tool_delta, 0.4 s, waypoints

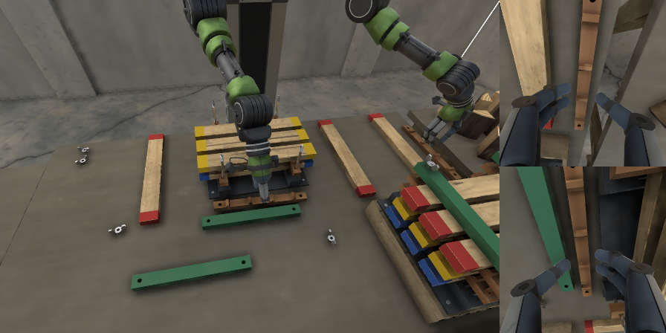R 49 566 407, 11 99 2, -14 0 99, 36, tips 0 -27 146, 12 26 147, -12 26 147. L 669 566 637, 2 99 -11, 97 0 23, 35, tips 0 27 145, 12 -26 147, -12 -26 147. Base. Camera 629, 2 75 66, 100 -3 0

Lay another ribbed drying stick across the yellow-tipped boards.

R503501521500501500501t500499500i500500500m500500500 L502501521t500500501i500500500m500499500 B500500500
